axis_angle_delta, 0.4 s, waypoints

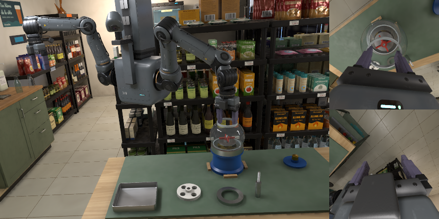R 428 -345 509, 0 0 -100, 0 -100 0, 94. L 211 621 247, 0 1 -100, 15 99 0, 62. Base. Camera 1256 967 716, -79 -51 -34, -52 85 -7

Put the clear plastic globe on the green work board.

right position: 0.0 0.0 0.0
left position: 0.0 0.0 1.1; rotation: 0.00 0.00 -1.00 0.5; gripper: 6.7
base: 0.0 0.0 0.0
